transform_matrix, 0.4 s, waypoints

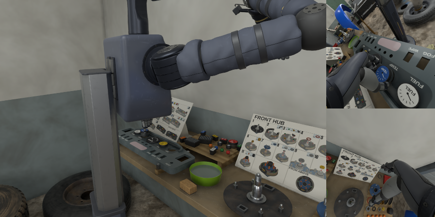R 490 -165 1439, 0 0 -100, 100 0 0, 96, tips 15 -12 123, 21 106 124, 4 106 125, -13 107 122, -28 104 102. L 241 562 953, 0 0 -100, 19 98 0, 34, tips 15 -12 124, 15 -78 125, 6 -45 63, -10 -43 56, -22 -41 51. Base. Camera -215 -794 1492, 39 88 -27, 91 -41 -3
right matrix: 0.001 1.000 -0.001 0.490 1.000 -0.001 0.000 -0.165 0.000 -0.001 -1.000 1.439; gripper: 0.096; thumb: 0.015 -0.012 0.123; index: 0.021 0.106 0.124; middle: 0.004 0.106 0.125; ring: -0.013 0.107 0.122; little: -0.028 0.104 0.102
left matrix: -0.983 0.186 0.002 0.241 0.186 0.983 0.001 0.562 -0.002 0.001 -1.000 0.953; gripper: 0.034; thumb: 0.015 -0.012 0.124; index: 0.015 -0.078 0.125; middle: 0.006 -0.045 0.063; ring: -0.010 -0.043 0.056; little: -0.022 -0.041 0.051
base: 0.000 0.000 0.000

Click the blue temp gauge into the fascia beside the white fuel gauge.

right matrix: 0.001 1.000 -0.001 0.490 1.000 -0.001 0.000 -0.165 0.000 -0.001 -1.000 1.438
left matrix: -0.981 0.193 -0.002 0.241 0.193 0.981 -0.004 0.561 0.002 -0.004 -1.000 0.938; gripper: 0.019; thumb: 0.017 -0.036 0.120; index: 0.017 -0.055 0.120; ring: -0.011 -0.044 0.055; little: -0.021 -0.041 0.052
